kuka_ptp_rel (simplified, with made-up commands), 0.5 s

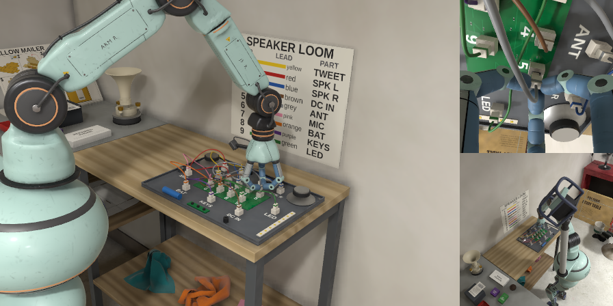R joints 26 44 97 0 33 -8, 464 -245 34, 0 -4 -100, 95 -30 1, 8, tips 0 -14 133, 7 9 133, -9 5 131. Torso joints 306. Base. Camera -412 -900 603, 69 61 -39, 67 -74 2

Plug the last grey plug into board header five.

PTP_REL {A1 2.53, A2 1.77, A3 -3.47, A4 9.12, A5 5.69, A6 -10.21}
GRIP(0.0)
